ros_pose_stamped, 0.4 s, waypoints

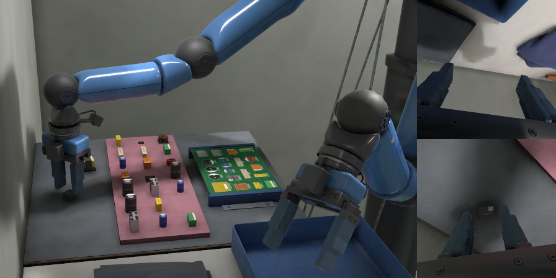R 703 -262 37, 0 0 -100, -47 88 0, 40. L 607 379 206, 65 20 -73, -7 98 20, 94. Base. Camera 1129 908 700, -52 -75 -41, -83 55 3
right_pose: {position: {x: 0.7030, y: -0.2623, z: 0.0366}, orientation: {x: 0.241, y: -0.970, z: -0.001, w: 0.002}}
right_gripper: {position: 0.0396}
left_pose: {position: {x: 0.6072, y: 0.3794, z: 0.2059}, orientation: {x: 0.001, y: 0.931, z: 0.108, w: 0.349}}
left_gripper: {position: 0.0940}
base: {forward: 0.0000, left: 0.0000, turn_left: 0.000}

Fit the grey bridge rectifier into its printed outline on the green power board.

right_pose: {position: {x: 0.7033, y: -0.2623, z: 0.0193}, orientation: {x: 0.218, y: -0.976, z: 0.001, w: 0.000}}
left_pose: {position: {x: 0.6070, y: 0.3794, z: 0.2056}, orientation: {x: 0.001, y: 0.931, z: 0.107, w: 0.350}}
